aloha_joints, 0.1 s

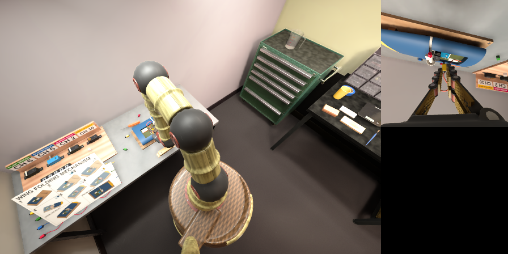R joints 19 29 48 111 -5 -62 -14, 555 -153 126, 78 -18 -59, 9 98 -18, 10. Torso joints 420. Base. Camera 18 135 1047, 31 -42 -85, -80 -59 0
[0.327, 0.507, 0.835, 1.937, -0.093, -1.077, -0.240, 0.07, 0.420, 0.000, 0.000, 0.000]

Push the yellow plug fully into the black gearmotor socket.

[0.379, 0.599, 0.938, 1.825, -0.132, -1.406, -0.130, 0.00, 0.420, 0.000, 0.000, 0.000]
